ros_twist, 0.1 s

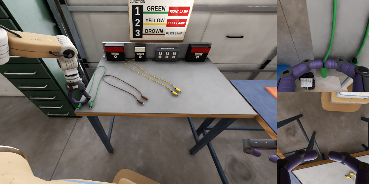R 283 -221 181, 17 0 -99, 0 100 0, 20, tips 0 -18 130, 0 18 130. L 349 460 -2, -24 -9 -97, 35 -94 0, 0, tips 0 10 128, 0 -7 129. Base. Head 21 45. Camera 106 30 480, 66 25 -71, 36 -93 0

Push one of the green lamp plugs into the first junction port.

right_twist: {linear: {x: 0.002, y: 0.003, z: 0.000}, angular: {x: 0.00, y: 0.00, z: 0.00}}
right_gripper: {position: 0.020}
right_thumb: {thumb_x: 0.000, thumb_y: 0.000, thumb_z: 0.000}
right_index: {index_x: 0.000, index_y: 0.000, index_z: 0.000}
left_twist: {linear: {x: 0.004, y: -0.001, z: 0.061}, angular: {x: 0.00, y: 0.00, z: 0.00}}
left_gripper: {position: 0.000}
left_thumb: {thumb_x: 0.000, thumb_y: 0.031, thumb_z: 0.028}
left_index: {index_x: 0.000, index_y: -0.046, index_z: 0.043}
cmd_vel: {linear: {x: 0.000, y: 0.000}, angular: {z: 0.00}}
head: {pan: 0.00, tilt: 0.00}
